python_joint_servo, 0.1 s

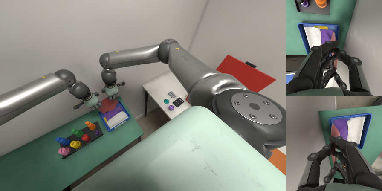R joints 81 26 -95 87 -70 -13 -31, 589 -87 197, 17 11 -98, -99 0 -17, 0, tips 0 -8 146, 23 -4 144, 0 7 149, -23 -3 145. L joints 83 16 -99 83 -69 -12 -23, 584 25 194, 17 -10 -98, 99 4 16, 0, tips 0 8 145, 23 3 145, 0 -8 149, -23 4 145. Torso joints 873. Base. Camera 117 -40 809, 48 -32 -82, -55 -83 0
right.servo_j([1.413, 0.451, -1.662, 1.523, -1.223, -0.230, -0.546])
right.gripper.move(0.000)
right.move_thumb(0.000, -0.008, 0.146)
right.move_index(0.023, -0.004, 0.144)
right.move_middle(0.000, 0.007, 0.149)
right.move_ring(-0.023, -0.003, 0.145)
left.servo_j([1.449, 0.287, -1.731, 1.451, -1.200, -0.208, -0.396])
left.gripper.move(0.000)
left.move_thumb(0.000, 0.008, 0.145)
left.move_index(0.023, 0.003, 0.145)
left.move_middle(0.000, -0.008, 0.149)
left.move_ring(-0.023, 0.004, 0.145)
torso.move(0.873)
base.move(0.000, 0.000, 0.000)

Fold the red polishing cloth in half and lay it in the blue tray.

right.servo_j([1.402, 0.459, -1.662, 1.536, -1.218, -0.233, -0.541])
right.move_thumb(0.000, 0.003, 0.140)
right.move_middle(0.000, -0.003, 0.145)
right.move_ring(-0.023, -0.004, 0.145)
left.servo_j([1.440, 0.288, -1.734, 1.457, -1.201, -0.207, -0.395])
left.move_thumb(0.000, 0.000, 0.141)
left.move_middle(0.000, 0.002, 0.144)
